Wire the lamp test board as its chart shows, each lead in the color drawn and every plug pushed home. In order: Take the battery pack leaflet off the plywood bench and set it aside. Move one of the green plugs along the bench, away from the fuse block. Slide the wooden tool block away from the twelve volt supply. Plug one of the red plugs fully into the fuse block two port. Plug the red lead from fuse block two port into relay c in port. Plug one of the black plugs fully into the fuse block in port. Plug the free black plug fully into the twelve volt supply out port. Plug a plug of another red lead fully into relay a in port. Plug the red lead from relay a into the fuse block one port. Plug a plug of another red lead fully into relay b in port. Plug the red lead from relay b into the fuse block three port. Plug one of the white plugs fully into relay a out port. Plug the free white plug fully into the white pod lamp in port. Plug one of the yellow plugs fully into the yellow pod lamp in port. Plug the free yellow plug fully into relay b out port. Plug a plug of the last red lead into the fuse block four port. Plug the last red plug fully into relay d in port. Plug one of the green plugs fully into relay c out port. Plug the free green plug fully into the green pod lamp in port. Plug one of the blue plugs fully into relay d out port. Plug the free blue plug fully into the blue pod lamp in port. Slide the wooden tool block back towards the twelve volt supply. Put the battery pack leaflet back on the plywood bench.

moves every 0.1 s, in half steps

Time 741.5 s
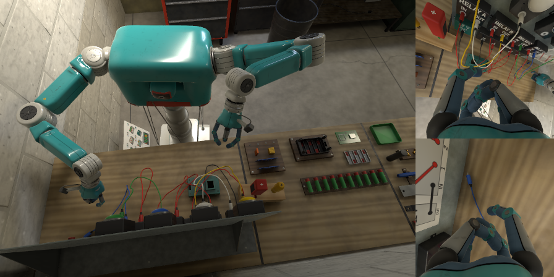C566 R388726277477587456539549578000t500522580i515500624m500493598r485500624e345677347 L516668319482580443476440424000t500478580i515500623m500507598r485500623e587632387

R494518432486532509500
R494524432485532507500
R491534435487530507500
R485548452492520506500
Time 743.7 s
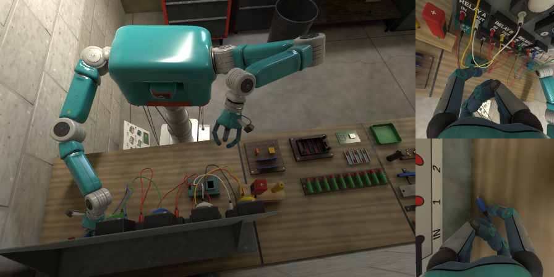C566 R381745254459580456555560558000t500522580i515500624m500493598r485500624e368688340 L516668319482580443476440424000t500478580i515500623m500507598r485500623e587632387

R493502493
R496502493
R496502493
R494502494500502500500
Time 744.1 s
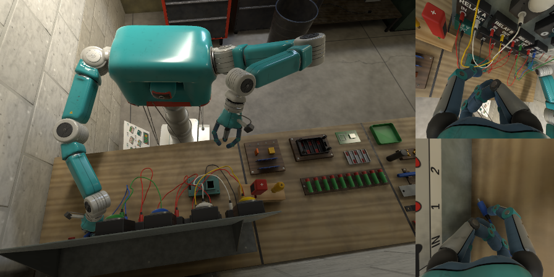C566 R380746252458580457555560558000t500522580i515500624m500492598r485500624e371689339 L516668319482580443476440424000t500478580i515500623m500508597r485500623e587632387

R494502494
R496504496
R496506496
R496508499
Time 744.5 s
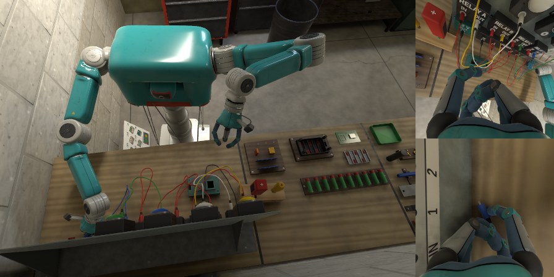C566 R379748251458580457556560557000t500522580i515500624m500493598r485500624e373690339 L516668319482580443476440424000t500478580i515500623m500507598r485500623e587632387

R500508500
R500508500
R500496503
R500496503i500500499
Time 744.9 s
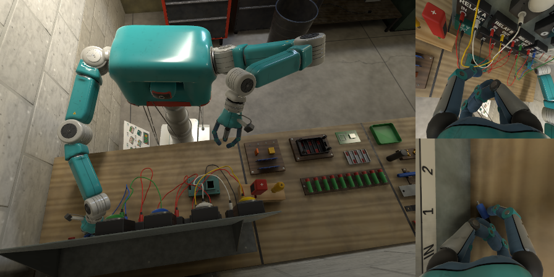C566 R379749251458580457556560557000t500522580i515500623m500493598r485500623e374690339 L516668319482580443476440424000t500478580i515500623m500508598r485500623e587632387

Rr500500499
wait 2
Ri500500501r499500500
Ri498500501r501500501
Ri486500495r514500495
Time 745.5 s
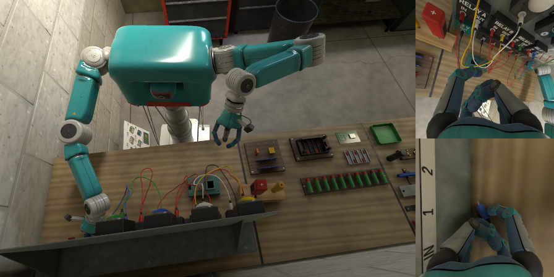C566 R379749251458580457556560557000t500522580i515500623m500493598r485500623e374690339 L516668319482580443476440424000t500478580i515500623m500507598r485500623e587632387

Ri484500493
Ri484500492r515500493
Ri482500490r517500491
Ri483500489r517500490
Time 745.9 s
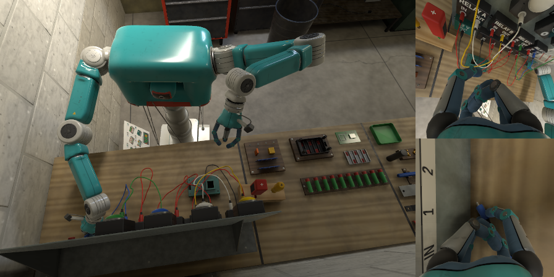C566 R379749251458580457556560557000t500522580i511500623m500493598r489500623e374690339 L516668319482580443476440424000t500478580i515500623m500507598r485500623e587632387

hold
hold
hold
hold
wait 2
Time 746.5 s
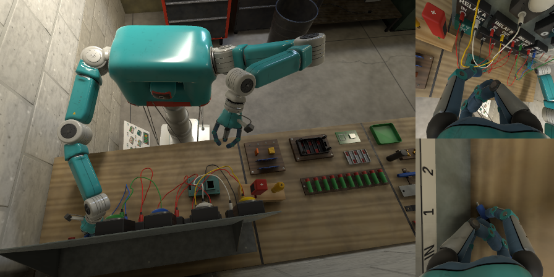C566 R379749251458580457556560557000t500522580i510500622m500492598r489500623e374690339 L516668319482580443476440424000t500478580i515500623m500507598r485500623e587632387

R500494503
R503480511
R504462521
R507446530
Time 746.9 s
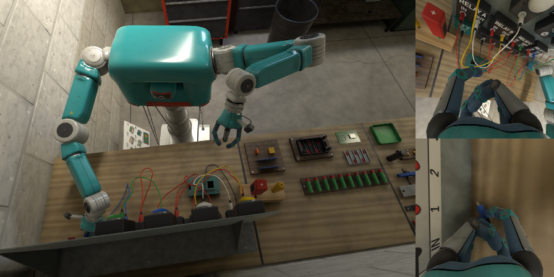C566 R379745253458580457556560557000t500522580i510500622m500493598r489500623e369688339 L516668318482580443476440424000t500478580i515500623m500508598r485500623e587632387

R510436538499496499500
R515428542497486497500
R516424546497480497500
R518422548497476494500
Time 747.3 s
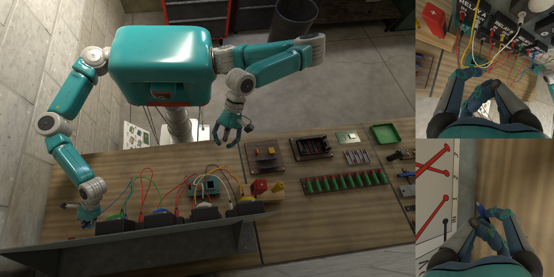C566 R382731261463580452551561561000t500522580i510500622m500492597r489500623e356681342 L516668319482580443476440424000t500478580i515500623m500508598r485500623e587632387

R520422548497474494500
R522422549497474494500
R522422552497472494500
R526420553497472494500
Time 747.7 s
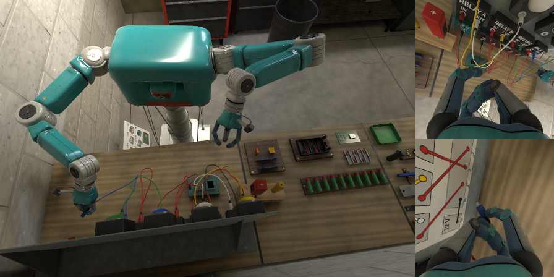C566 R387714271477579444541560568000t500522580i510500622m500493598r489500623e344673348 L516668319482580443476440424000t500478580i515500623m500507598r485500623e587632387

R530420555497472494500
R537424556499472493500
R542430557499472493500
R547434557499472493500
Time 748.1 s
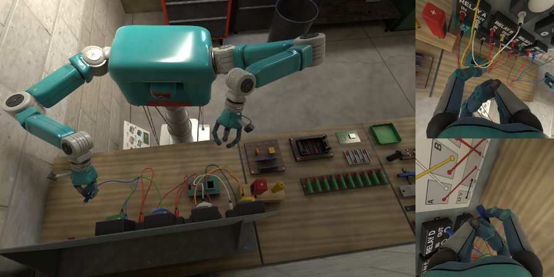C566 R395699283493579439529560574000t500522580i510500622m500492598r489500623e337666353 L516668319482580443476440424000t500478580i515500623m500508598r485500623e587632387

R552438559499472493500
R556440560499474493500
R557442559499474493500
R563446553499474493500e511472497
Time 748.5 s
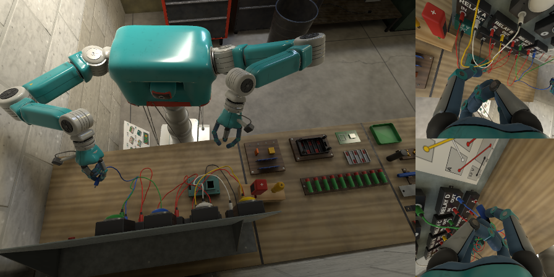C566 R407686296509578438516560578000t500522580i510500622m500493598r489500623e336661354 L516668319482580443476440424000t500478580i515500623m500507598r485500623e587632387

R570450549500476494500
R580458544500478494500
R587466537500482494500
R592476526501486496500
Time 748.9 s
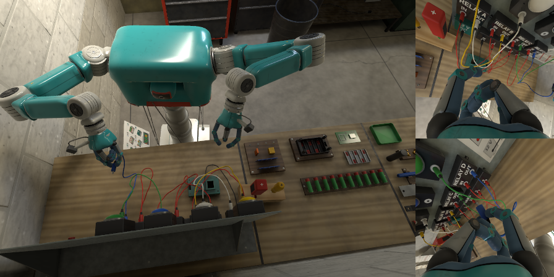C566 R424677305522577440506560580000t500522580i510500622m500493598r489500623e344656350 L516668319482580443476440424000t500478580i515500623m500508598r485500623e587632387

R595480517500488497500
R598488512500490497500
R599492504500492497500
R593496488499494499500
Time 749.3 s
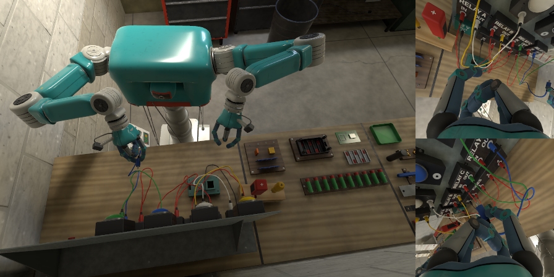C566 R445675307528577442501560580000t500522580i510500622m500492597r489500623e361654342 L516668319482580443476440424000t500478580i515500623m500508598r485500623e587632387

R586496466499494499500
R570500443
R554502424
R537502416
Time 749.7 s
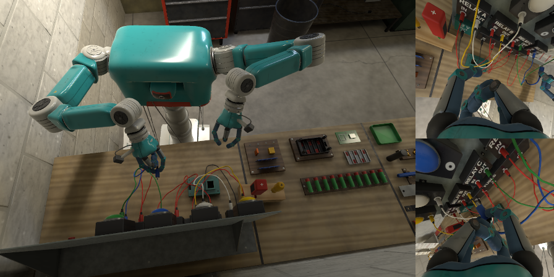C566 R459675298530577443499560580000t500522580i510500622m500493598r489500623e376654339 L516668319482580443476440424000t500478580i515500623m500507598r485500623e587632387

R526502416
R519502421
R516500429
R511498446
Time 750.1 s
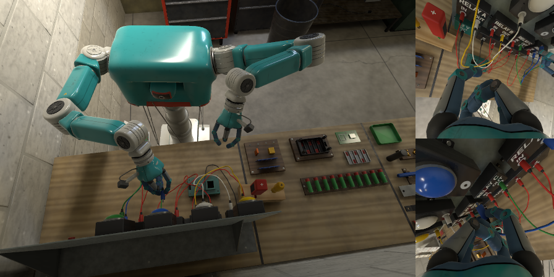C566 R466676278530577443499560580000t500522580i510500622m500492598r489500623e386655338 L516668319482580443476440424000t500478580i515500623m500508598r485500623e587632387

R505496466
R501494484
R500496494
hold
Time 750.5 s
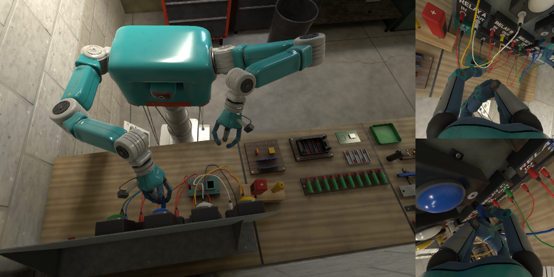C566 R466676273530576443499560580000t500522580i510500622m500492598r489500623e390656338 L516668319482580443476440424000t500478580i515500623m500507598r485500623e587632387

hold
hold
hold
R501496501
hold
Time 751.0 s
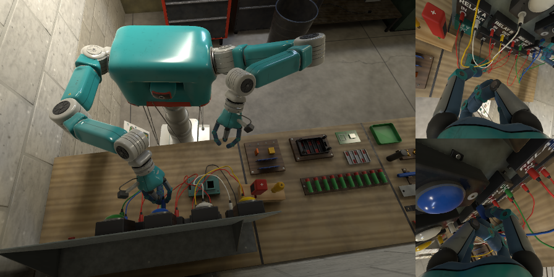C566 R466676273530576443499560580000t500522580i510500622m500492598r489500623e390656338 L516668319482580443476440424000t500478580i515500623m500508598r485500623e587632387

hold
hold
R499496499501498499500
R499494496503498500500
R500494494503498500500
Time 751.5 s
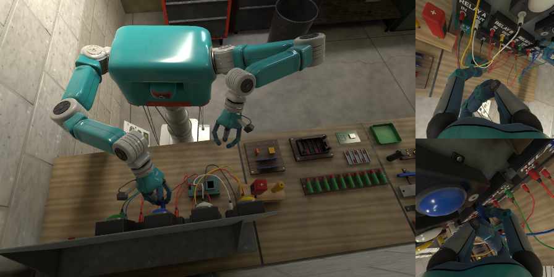C566 R466676272531577444499559580000t500522580i510500622m500493598r489500623e390656338 L516668319482580443476440424000t500478580i515500623m500507598r485500623e587632387

R501494496503498500500
R500496494503498500500
R499496493
R501496493
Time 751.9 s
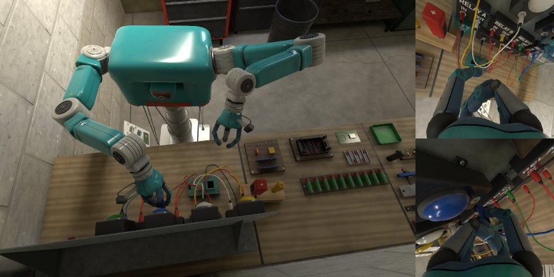C566 R466676270532578446498558582000t500522580i510500622m500493598r489500623e392655338 L516668319482580443476440424000t500478580i515500623m500508598r485500623e587632387

R501496493
hold
hold
hold
hold
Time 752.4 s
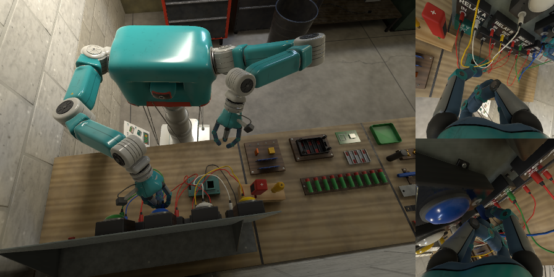C566 R466676270532578446498558582000t500522580i510500622m500492597r489500623e393655338 L516668319482580443476440424000t500478580i515500623m500507598r485500623e587632387

R501498499
R500498497
R500496497
hold
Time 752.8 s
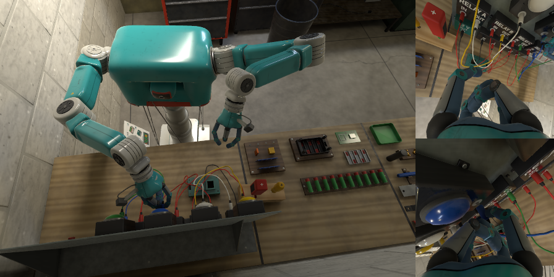C566 R466676269532578446498558582000t500522580i510500622m500493598r489500623e393655338 L516668319482580443476440424000t500478580i515500623m500507598r485500623e587632387

hold
hold
R500498497501500499500
R500500494501500496500
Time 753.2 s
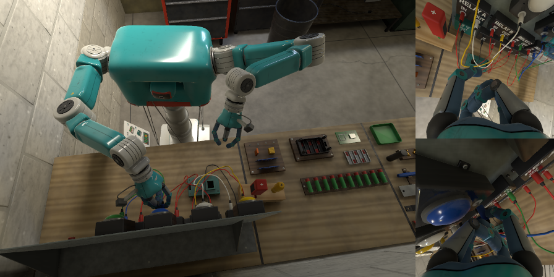C566 R466675269532578446498557582000t500522580i510500622m500492597r489500623e393655338 L516668319482580443476440424000t500478580i515500623m500508597r485500623e587632387

R500500494501500487500
R499500493501500479500
R496502493504500470500
R496502493504500465500
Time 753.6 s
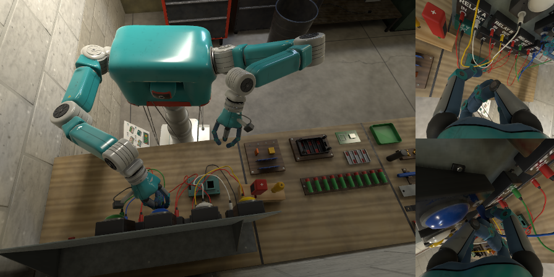C566 R466676269545573448507555583000t500522580i510500622m500493598r489500623e388659337 L516668319482580443476440424000t500478580i515500623m500507598r485500623e587632387

R497502492
R500498492499500507500
R504496493496502530500
R506496494495502537500
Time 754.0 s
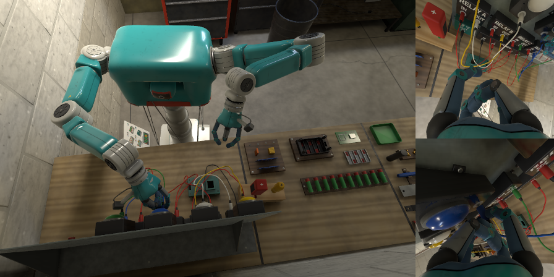C566 R467676268539575447503556583000t500522580i510500622m500492598r489500622e389659337 L516668319482580442476440424000t500478580i515500623m500508598r485500623e587632387

R503496494496500530500
R500498494496500516500
R500498494
hold
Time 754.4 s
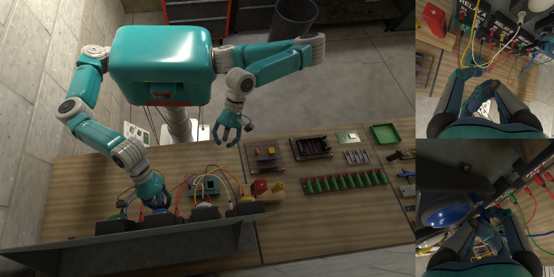C566 R467676268532578446497558582000t500522580i510500622m500492598r489500622e394655338 L516668319482580443476440424000t500478580i515500623m500507598r485500623e587632387

hold
Ri508500499r492500499
Ri509500499r491500499
Ri509500499r491500499
Ri508500501r493500501
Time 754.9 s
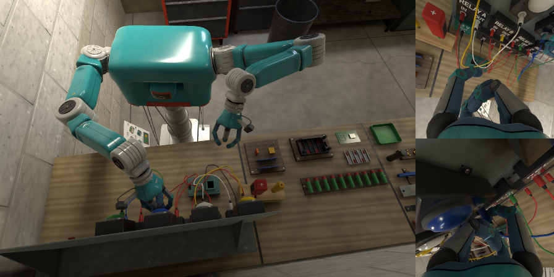C566 R467676267532578446497558582000t500522580i517500620m500493598r483500621e395655338 L516668318482580443476440424000t500478580i515500623m500508598r485500623e587632387

R500496503500500500500i502500502r499500502
Ri499500502r502500502
Ri497500502
Rr503500500
